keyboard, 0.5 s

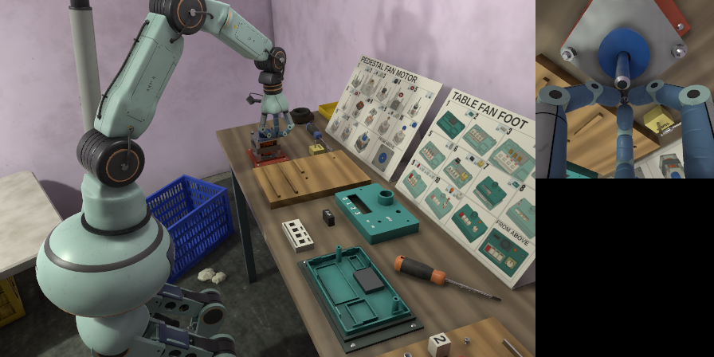R -20 549 1225, 0 100 0, 87 0 50, 10, tips 0 -13 133, 12 6 133, -11 6 133. Base. Camera 633, -5 50 87, 100 9 0

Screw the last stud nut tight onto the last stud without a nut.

> q7 x10 thumb 0 4 -1 index -5 -2 -1 middle 4 -3 0
